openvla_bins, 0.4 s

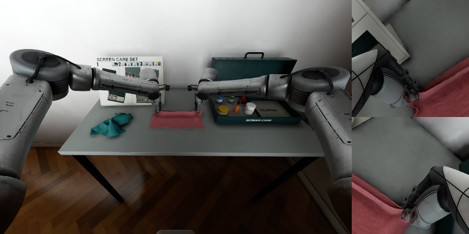R 133 -43 779, 0 89 46, 0 -46 89, 0, tips 16 38 134, 26 52 135, 7 53 135, -11 47 60. L -108 -44 780, 0 89 46, 0 46 -89, 0, tips 17 -41 135, 27 -53 135, 6 -53 135, -11 -47 60. Base. Head 0 42. Camera 523, 0 -74 -67

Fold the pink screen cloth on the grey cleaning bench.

128 128 129 128 128 128 0 128 128 128 128 128 128 128 128 128 128 128 128 127 129 129 128 128 128 1 128 128 128 128 128 128 128 128 128 128 128 128 128 128 128 128 128
